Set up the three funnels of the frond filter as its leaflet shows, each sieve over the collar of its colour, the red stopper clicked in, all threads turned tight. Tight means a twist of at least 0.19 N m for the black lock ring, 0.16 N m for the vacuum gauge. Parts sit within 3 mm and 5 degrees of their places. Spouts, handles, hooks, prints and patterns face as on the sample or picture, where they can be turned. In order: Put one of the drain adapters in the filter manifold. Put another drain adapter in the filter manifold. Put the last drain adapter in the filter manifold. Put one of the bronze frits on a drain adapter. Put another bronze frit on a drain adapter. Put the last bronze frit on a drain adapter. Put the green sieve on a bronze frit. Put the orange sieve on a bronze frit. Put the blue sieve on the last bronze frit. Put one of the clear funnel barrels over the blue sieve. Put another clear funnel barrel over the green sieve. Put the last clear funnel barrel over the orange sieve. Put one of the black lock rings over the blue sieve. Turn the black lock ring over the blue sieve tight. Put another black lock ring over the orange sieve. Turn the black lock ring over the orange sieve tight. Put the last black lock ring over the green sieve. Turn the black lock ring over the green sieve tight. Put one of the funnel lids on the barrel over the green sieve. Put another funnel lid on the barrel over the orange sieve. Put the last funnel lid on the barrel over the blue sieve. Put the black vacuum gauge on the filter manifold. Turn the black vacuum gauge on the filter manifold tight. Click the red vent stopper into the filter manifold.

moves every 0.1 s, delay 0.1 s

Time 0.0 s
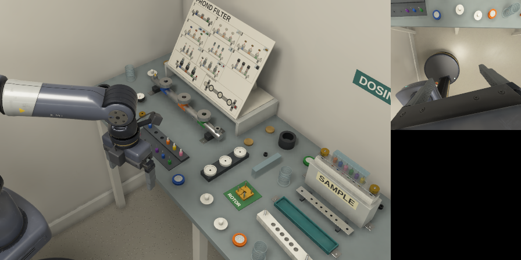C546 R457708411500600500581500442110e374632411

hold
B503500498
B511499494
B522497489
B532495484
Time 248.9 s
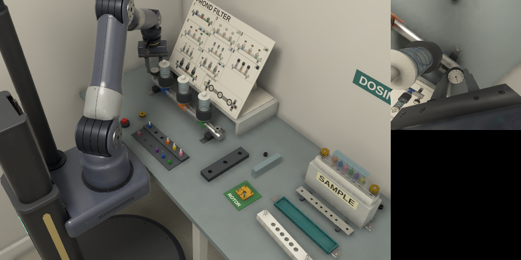C546 R458758587500600500400500498038e441652519

hold
R499499499500494500510
R499498499500485500500
R500498499501469499500
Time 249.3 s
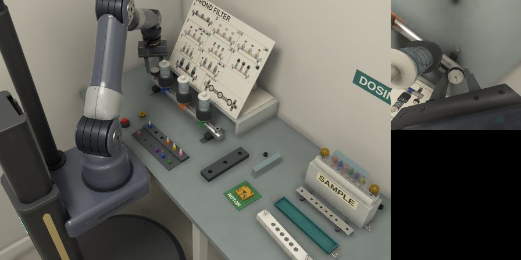C546 R457758587500600499401500488048e441652519

R500499499501454500500
R500499499500447500500
R501499499499446500500
R500499499500448500500
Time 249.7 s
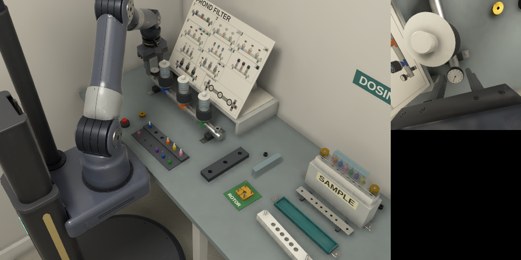C546 R457758587500600500435500424048e441652519

R500499499500447500500
R500499499500447500500
R500499499499446500500
R500499499499445500500
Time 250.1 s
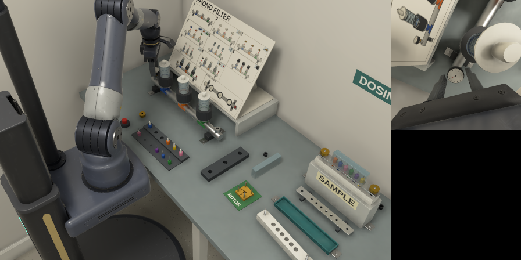C546 R457758587501600500509500400048e441652519

R500499499500446501500
R501500499500446501500
R501500499500448500500
R500499499500447500500
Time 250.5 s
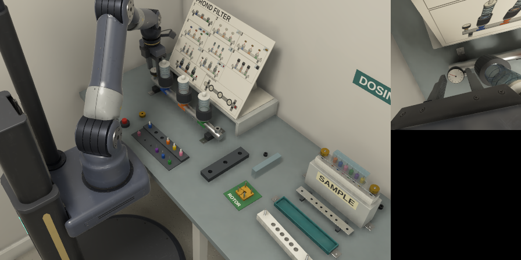C546 R458758587500600500572500430048e441652519

R499499499499446500500
R500499499499446500500
R500499499500446500500
R500499498500447500500
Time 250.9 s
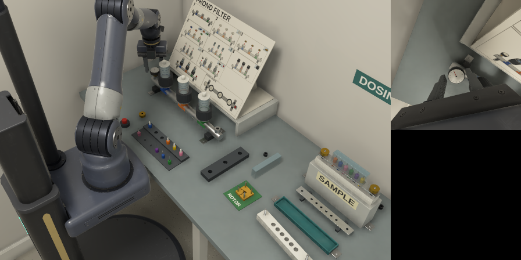C546 R457758587500600500600500503048e441652519

R500499498500446500500
R500499499500446500500
R500499499499447500500
R500500499499446500500
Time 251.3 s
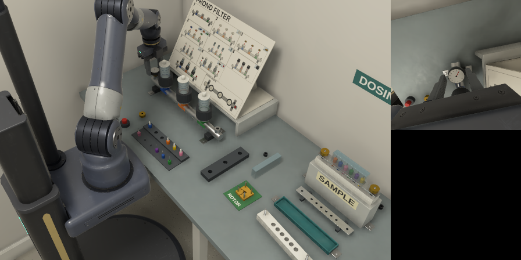C546 R457758586500600500567500574048e441652519

R500500499500446501500
R500499499500446501500
R500499499500447500500
R500499499500447500500
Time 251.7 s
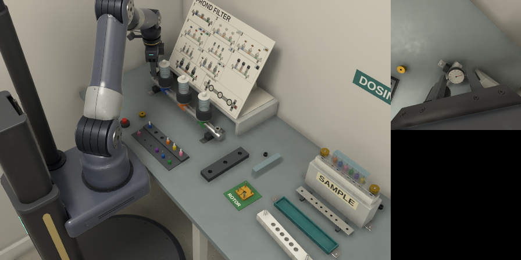C546 R457758587500600500482500598048e441652519

R500499499500447500500
R500499499500447500500
R500499499500450500500
R500499499500469500500
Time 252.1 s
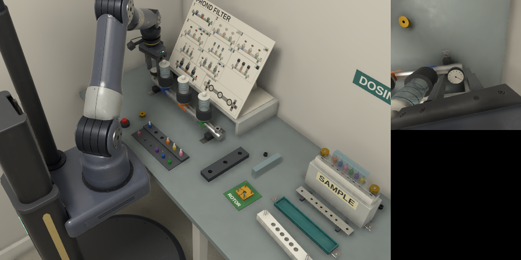C546 R457758587500600500423500564048e441652519

hold
hold
R500500499500500500500
hold
R500499499500501500480
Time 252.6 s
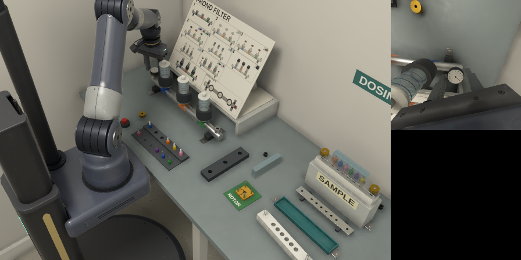C546 R457758587500600500412500548048e441652519

R500499499500503500500
R501499499500509500500
R500499499501526500500
R500499499501544500500
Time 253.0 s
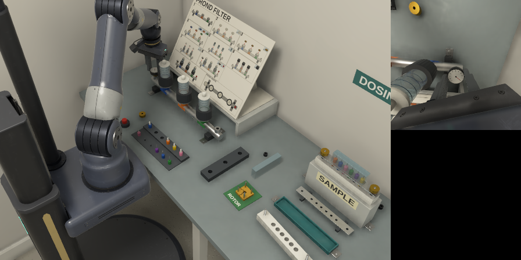C546 R458758587500600500416501554038e441652519

R500499499500553500500
R500499499500555500500
R500499499501554500500
R500499499501554500500
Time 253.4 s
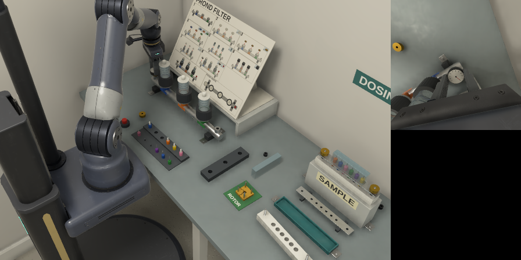C546 R457758587500600500483500598038e441652519

R500499499501554500500
R500499499501554500500
R500499499501555499500
R500499498501555499500
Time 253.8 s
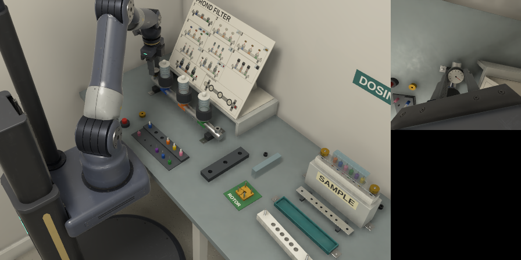C546 R457758587500600499559501580038e441652519

R500500498501554499500
R500500498501554499500
R500500498501555499500
R500500498501555499500
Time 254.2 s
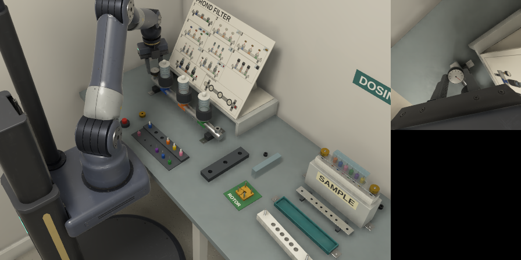C546 R458758587500600500598500522038e441652519

R499500498500553499500
R499500498500553499500
R499500498500555499500
R499500498500554500500
